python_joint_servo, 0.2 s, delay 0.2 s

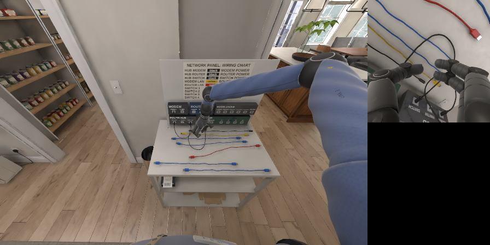R joints 99 29 -121 98 -58 2 29, 793 -133 102, 6 6 -100, -63 78 1, 22, tips 0 -23 159, 15 22 160, -15 22 160. Torso joints 848. Base. Head 0 42. Camera 142 -6 810, 74 0 -67, 0 -100 0
arm.servo_j([1.729, 0.511, -2.110, 1.715, -1.015, 0.037, 0.508])
arm.gripper.move(0.022)
arm.move_thumb(0.000, -0.023, 0.159)
arm.move_index(0.015, 0.022, 0.160)
arm.move_middle(-0.015, 0.022, 0.160)
torso.move(0.848)
base.move(0.000, 0.000, 0.000)
head.move(0.000, 0.734)

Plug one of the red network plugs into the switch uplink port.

arm.servo_j([1.749, 0.493, -2.146, 1.792, -0.986, 0.035, 0.295])
head.move(0.002, 0.733)
